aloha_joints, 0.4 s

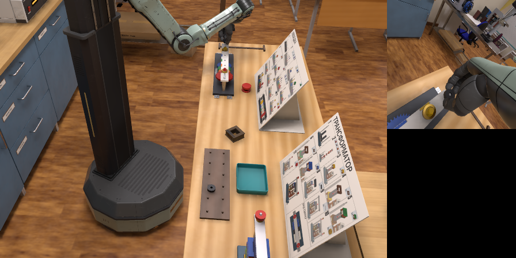R joints -53 27 88 39 -108 -72, 301 500 112, 0 0 -100, -77 64 0, 20, tips 20 35 148, 30 74 150, 8 75 149, -13 51 68. Torso joints 681. Base. Camera 983 -1142 1053, -35 66 -66, 88 48 2
[-0.928, 0.478, 1.529, 0.681, -1.887, -1.256, 0.18, 0.020, 0.035, 0.148, 0.030, 0.074, 0.150, 0.008, 0.075, 0.149, -0.013, 0.051, 0.068, 0.681, 0.000, 0.000, 0.000]

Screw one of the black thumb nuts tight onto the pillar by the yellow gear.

[-0.928, 0.473, 1.519, 0.677, -1.874, -1.266, 0.05, 0.021, 0.052, 0.143, 0.029, 0.067, 0.147, 0.008, 0.067, 0.146, -0.013, 0.052, 0.068, 0.681, 0.000, 0.000, -0.001]
